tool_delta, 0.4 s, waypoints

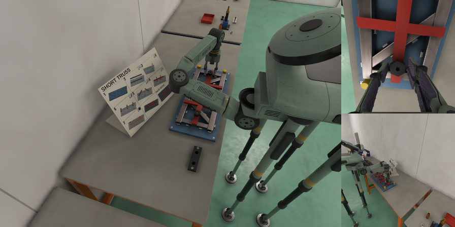R 247 841 1073, 0 100 0, -98 0 21, 44. Base. Camera 919, 0 76 65, 100 0 0

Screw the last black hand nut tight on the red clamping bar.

R500500499500500477500 B500500500
